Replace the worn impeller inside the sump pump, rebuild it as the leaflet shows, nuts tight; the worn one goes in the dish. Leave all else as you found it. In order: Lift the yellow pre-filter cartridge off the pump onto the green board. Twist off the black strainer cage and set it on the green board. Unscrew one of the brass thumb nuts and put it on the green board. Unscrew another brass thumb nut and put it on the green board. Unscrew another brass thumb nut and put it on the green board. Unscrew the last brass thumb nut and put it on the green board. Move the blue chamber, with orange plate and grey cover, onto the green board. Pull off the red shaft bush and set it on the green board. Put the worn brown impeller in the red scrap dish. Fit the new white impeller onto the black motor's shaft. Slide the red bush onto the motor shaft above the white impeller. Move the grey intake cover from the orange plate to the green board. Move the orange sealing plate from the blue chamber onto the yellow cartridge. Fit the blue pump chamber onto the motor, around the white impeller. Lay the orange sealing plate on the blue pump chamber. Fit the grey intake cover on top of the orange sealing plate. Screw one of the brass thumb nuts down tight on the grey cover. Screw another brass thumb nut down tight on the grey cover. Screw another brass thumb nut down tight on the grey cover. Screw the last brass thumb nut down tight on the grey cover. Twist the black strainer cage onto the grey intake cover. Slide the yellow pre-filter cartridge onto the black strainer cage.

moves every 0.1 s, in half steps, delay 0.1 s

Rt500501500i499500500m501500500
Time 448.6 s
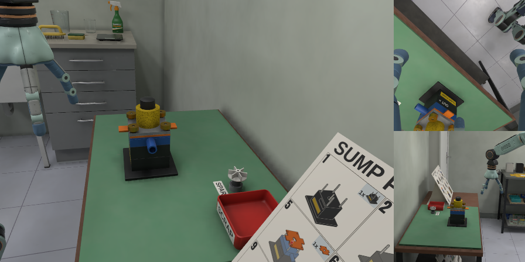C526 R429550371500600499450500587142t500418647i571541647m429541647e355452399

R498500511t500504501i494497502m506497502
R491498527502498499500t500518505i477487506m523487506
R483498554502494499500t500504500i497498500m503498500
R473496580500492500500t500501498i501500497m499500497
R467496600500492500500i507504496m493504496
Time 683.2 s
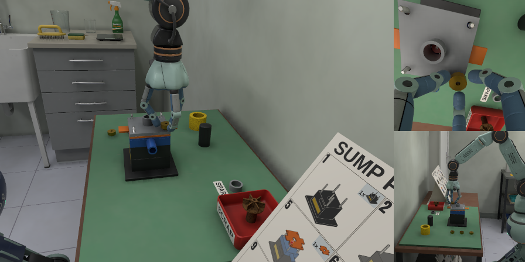C526 R487568403500600500600500506030t500477647i520511647m480511647e419454386

R500500500500380500500
R500500500500380500500
R500500500499382498500
R500500500499382498500
R500500500500382500500
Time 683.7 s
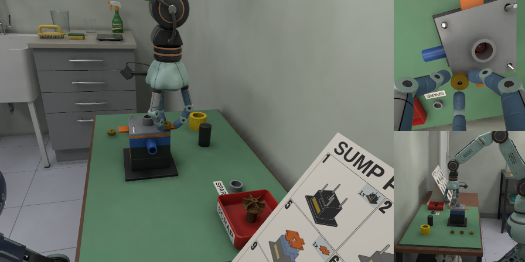C526 R487568403500600500538500592030t500477647i520511647m480511647e419454386

R500500500500382500500
R500500500500382500500
R500502500500380500500t500506500i495497500m504498500
R500504500499382498500
R500506500501390497500t500506500i494497500m504498500
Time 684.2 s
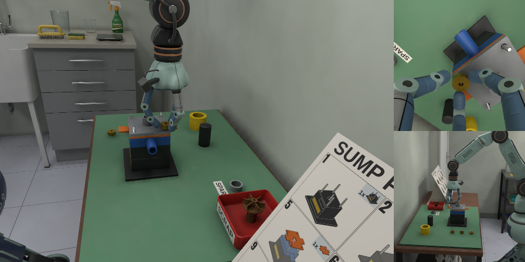C526 R487568403500600500434500575028t500478647i519511647m481511647e420454386

R500504500502430499500t500506500i499500499m504497500
R502502499500474500500t500502500i497498499m501500500
Rt500505498i492494496m507497497
Rt500508495i487490493m513495493
R500500500500508500500t500511494i484488491m516493492
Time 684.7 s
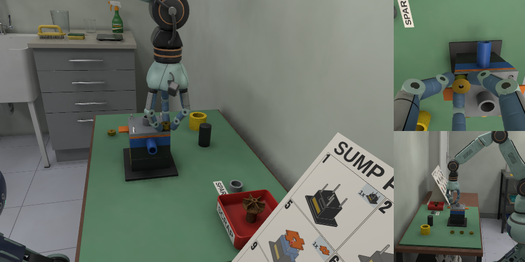C526 R487569403500600500405500531021t500484647i516511647m483509647e420455386

R500500500500548500500t500507496i489491494m511496495
R500500500500590500500
R500500500500610500500i487493494m510495495
R500500500501612502500t500509496i485493493m511493494
R500500500501614502500i483492492m512493494
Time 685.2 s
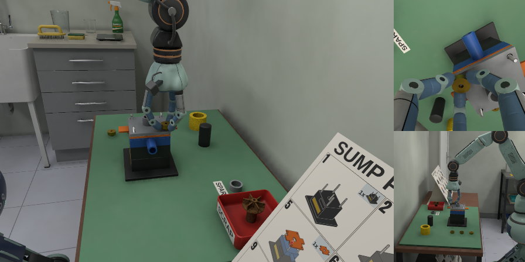C526 R487569403500600500436500577020t500484646i517509647m485510646e420455386

R500500500500614500500t500511495i482492491
R501500502500614500500i483492492m512493494
R501500502500614500500
R503500501501614502500i482493492
R503500501501614502500
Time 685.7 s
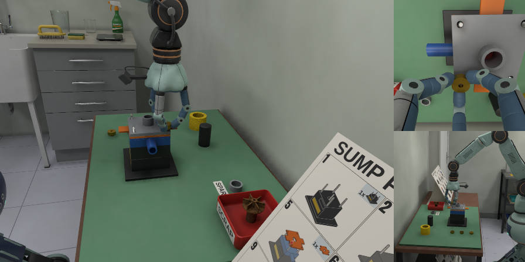C526 R487569403500600500537500593019t500484646i517509647m485508646e420454386

R504500502500614500500
R504500502500614500500
R504500502500614500500
R506500501500614500500
R504500500500614500500
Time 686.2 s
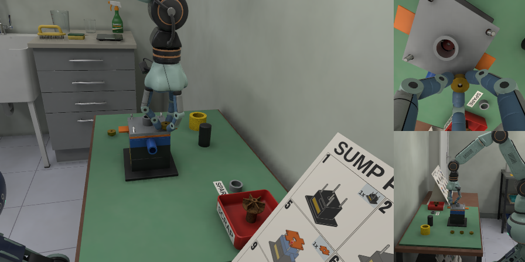C526 R487569403500600500599500512019t500483647i517508647m485507646e420455386

R504500500500614500500
R504500500500614500500
R504500500500614500500
R504500500500614500500
R506500498500614500500
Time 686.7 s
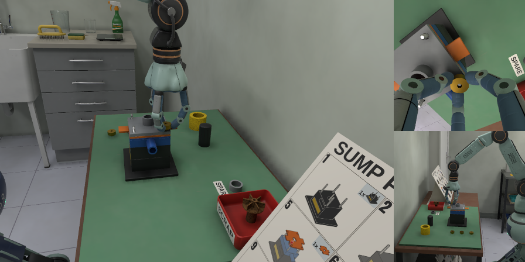C526 R487569403500600500549500413019t500483647i516509647m484507646e420455386

R505500497500614500500
R503500498500614500500i486493492m515497493
R503500498498614501500
R503500498498606501500t500509496i490494495m512497495
R503500498500562500500t500503499i496498499m504498499
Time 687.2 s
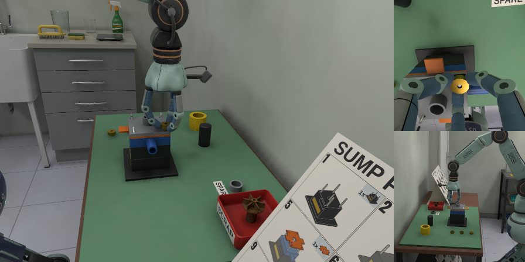C526 R487569403500600500456500410019t500483647i515509647m483507646e420455386

R502498496500512500500t500498500i501500500m499499500
R502498496499478498500t500496500i502501500m497500500
R502498499499454498500t500495500i504502500m496502500
R500496500500422500500t500495499i505502499m498504499
R500496500500396500500t500497500i503501499m499505499
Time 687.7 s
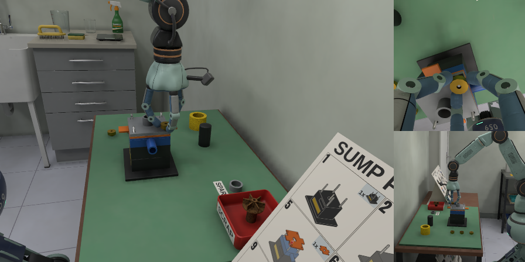C526 R487568403500600500454500411028t500479647i518511647m478508647e419454386

R500498500500384500500m502502500
R500498500500382500500m502501500
R500500500500380500500
R500500500502380499500
R500500500502380499500
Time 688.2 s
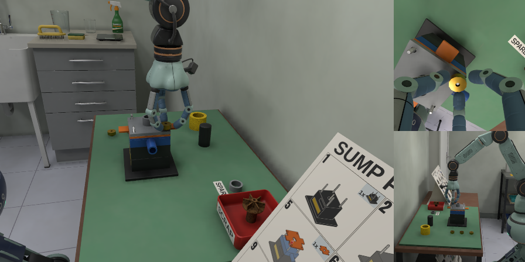C526 R487568403500600500548500412031t500477647i520512646m480512647e419454386

R500500500499380498500
R500500500499382498500
R500500500500380500500
R500500500500382500500
R500500500500382500500
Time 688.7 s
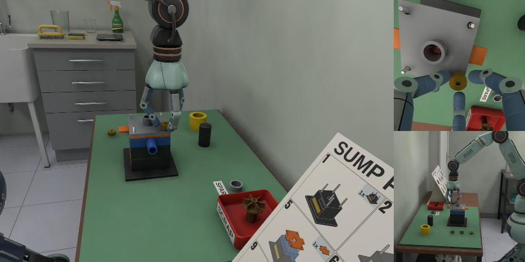C526 R487568403500600500599500517031t500477647i520512646m480512647e419454386

R500500500500382500500
R500500500500380500500
R500500500499380498500
R500500500499382498500
R500500500500380500500
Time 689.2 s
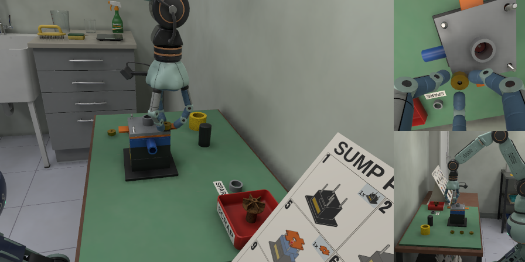C526 R487568403500600500528500596031t500477647i520512646m480512647e419454386

R500500500500382500500
R500502500500380500500
R500502500500382500500t500506500i496498500m504498500
R500504500502382499500
R500506500501390497500t500506500i496498500m504498500
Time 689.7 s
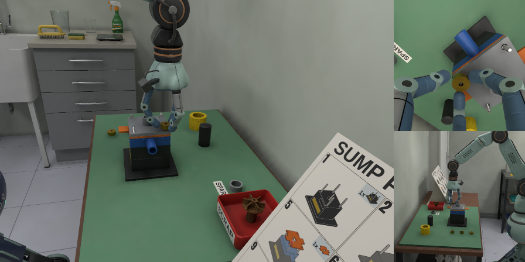C526 R487568403500600500434500575029t500478647i519511646m480511647e420455386

R500504500499430498500t500506500i501500500m504497500
R500502500500476500500t500503500m500500499
Rt500504497i494496497m506497497
Rt500507496i489493496m511495495
R500500500500508500500t500509495i488492494m513493494
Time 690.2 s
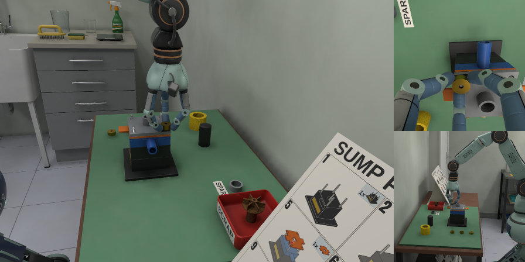C526 R487569403500600500405500531022t500484647i518511646m483510646e420455386

R500500500500548500500t500507497i491495496m510495495
R500500500500590500500
R500498500500610500500t500507497i490497496m510494495
R500500500501614502500t500509496i488496495m511493495
R501500502501614502500i486496494m512491494
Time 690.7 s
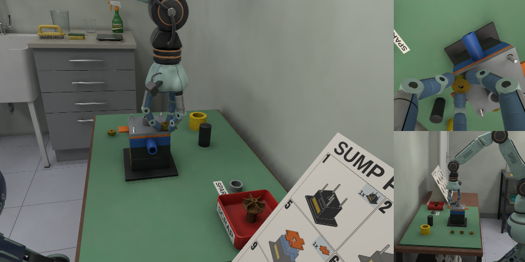C526 R487569403500600500444500583020t500484646i517508646m484510646e420455386

R501500502498614501500t500510495i485496493m512491493
R501500502498614501500
R504500502500614500500
R504500502500614500500
R504498502500616500500
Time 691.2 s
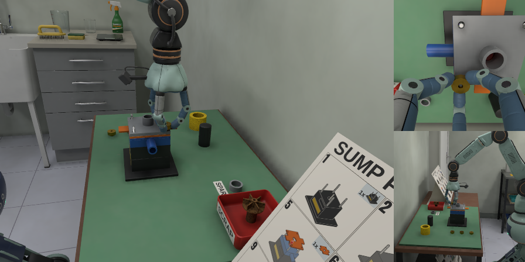C526 R487569403500600499546501589020t500484646i517508646m485509646e420455387

R506498501502616499500
R506500501502614499500
R504500500500612500500i485498494m511493494
R504498500500614500500
R504498500500616500500
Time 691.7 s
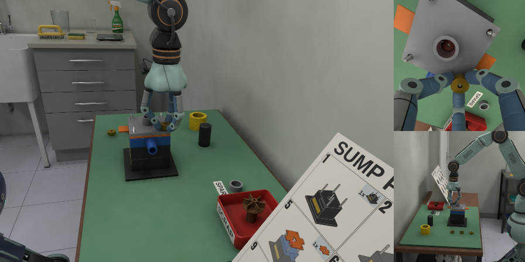C526 R487569403500600500599500513020t500483646i517508646m484508646e420455387

R506500498500612500500
R506500498500614500500
R505498497500614500500
R503498498500614500500
R503500498500614500500
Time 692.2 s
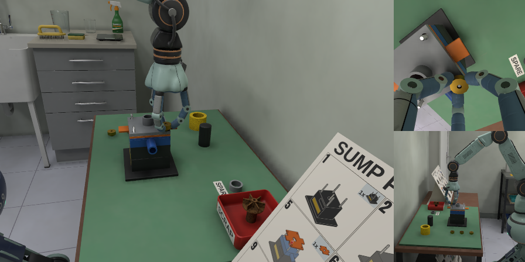C526 R487569403499600500549500413020t500483647i515508646m483507646e420455387

R502500496499612498500
R502498496499614498500t500512495i489497495m514494494
R502498496500616500500
R501500497501606502500t500509496i492497496m511495495
R501498497500562500500t500503499i497499499m504498498
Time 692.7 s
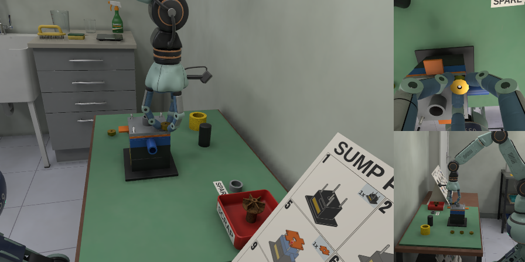C526 R487569403500600500456500410019t500484646i515509646m482508646e420455386

R501498497500512500500t500498500i501500500m499500500
R501498497500476500500t500496500i503501500m498501500
R501498497499454498500t500496500i503501500m498501500
R500496500499422498500i502501500
R498494501500396500500m499501499
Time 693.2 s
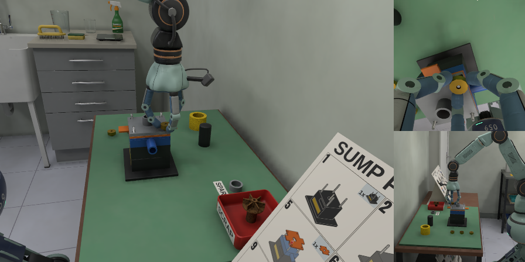C526 R487569403500600500448500415026t500480647i517510646m479508647e420455386

R500496500500384500500
R502498499499380498500t500499500m501501500
R500500500499380498500i501501501
R500500500500382500500i501501500m501501500
R500500500500384500500
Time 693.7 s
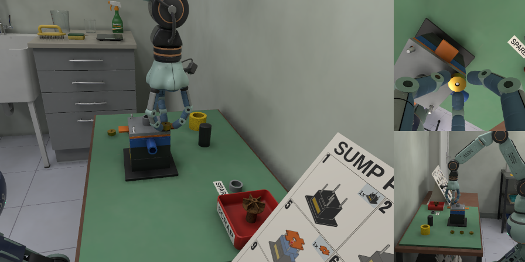C526 R487568403500600500549500413028t500478647i518511646m479510646e419454386

R500500500500382500500i501500500m500501500
R500500500500380500500
R500500500500380500500
R500500500500382500500
R500500500500382500500
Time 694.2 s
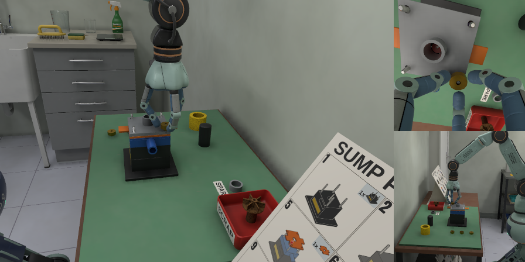C526 R487568403500600500600500506029t500477647i519511646m480511646e419454386

R500500500500380500500
R500500500502380499500m500501500
R500500500502380499500
R500500500499380498500
R500500500499382498500
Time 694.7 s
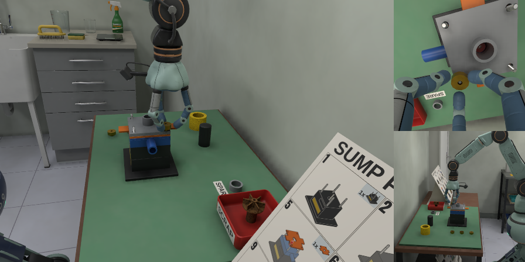C526 R487568403500600500527500596029t500477647i519511646m480511646e419454386

R500500500499382498500
R500502500500382500500
R500504500500382500500t500506500i496498500m504498500
R500504500500382500500
R500504500499388498500t500506500i496498500m504498500
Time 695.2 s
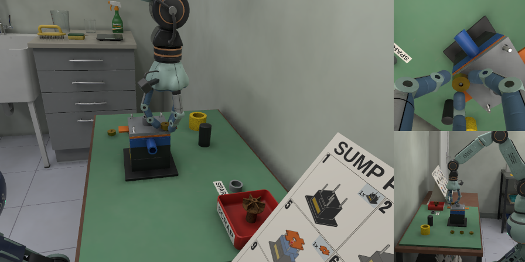C526 R487568403500600500434500575028t500479647i519511646m480511646e420455386

R500504500501432497500t500506500i500499500m504498500
R500502500502476499500t500503498i496497498m504498498
Rt500506496i491494495m509496495
Rt500510494i485491492m514493492
R500500500500508500500t500508496i488492494m512495494
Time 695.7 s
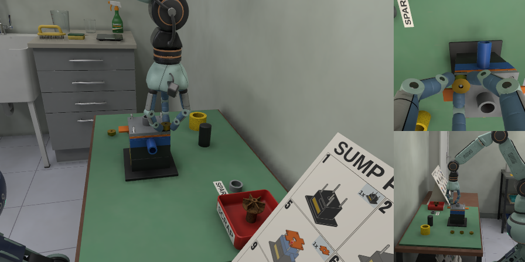C526 R487569403500600500405500531021t500484646i517510646m483509646e420455386

R500500500498548501500
R500500500498590501500
R500500500500610500500t500509496i487493493m512494494
R500500500500614500500i485493493
R500500500501616502500
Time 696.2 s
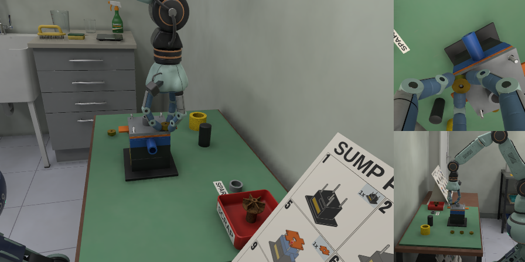C526 R487569403500600500436500576019t500484646i517509646m485509645e420455386

R501500502501614502500i485494493
R501500502500614500500
R501500502500614500500
R501500502500614500500
R504500502500614500500
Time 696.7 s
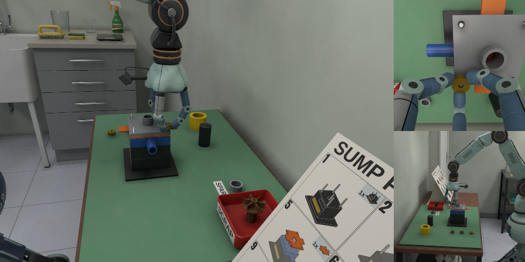C526 R487569403500600500537500593019t500484646i517509646m485509645e420455386

R504500502500614500500
R504500502500614500500
R504500502500614500500
R506500501500614500500t500511495i484496493m510495495
R506500501500614500500
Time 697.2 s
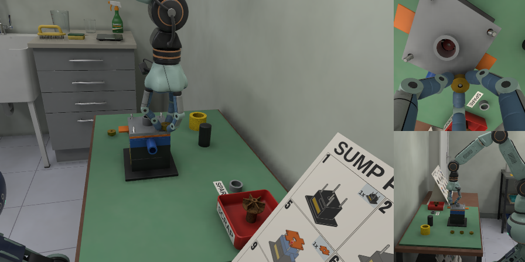C526 R487569403499600500600501501019t500483646i517508646m485508645e420455387

R504500500500614500500
R504500500500614500500
R506500498499616498500
R506500498499616498500
R505500497500616500500i487495494m513497495
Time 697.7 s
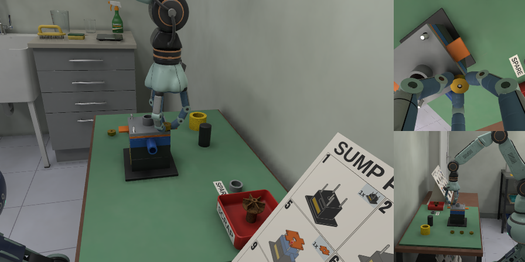C526 R487569403499600500558500419019t500483647i516509646m483507645e420455387

R505500497500614500500
R503500498500612500500
R502500496500614500500
R502500496500606500500
R502500496498568501500
